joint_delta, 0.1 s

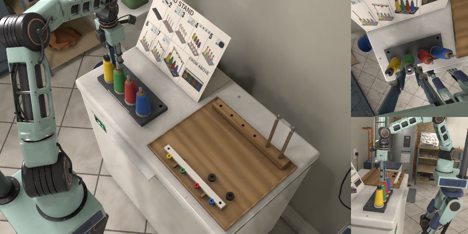R joints -56 37 -33 85 21 64 24, 485 306 188, 0 -1 -100, -9 -100 1, 27. Torso joints 399. Base. Camera -35 -552 1209, 40 42 -82, 72 -70 -1

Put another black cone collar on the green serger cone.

R503507504505504488498490 B500500500
